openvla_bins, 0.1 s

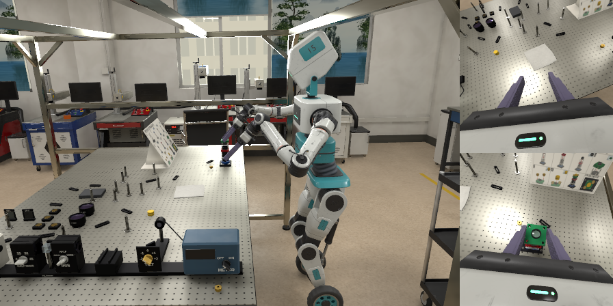R -36 -95 2221, -62 74 24, 1 -29 96, 53. L -8 14 1687, -63 67 39, 26 -29 92, 65. Base. Camera 741, -2 -96 -29

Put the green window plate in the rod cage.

128 130 128 128 128 128 86 128 128 128 128 128 128 129 128 128 128
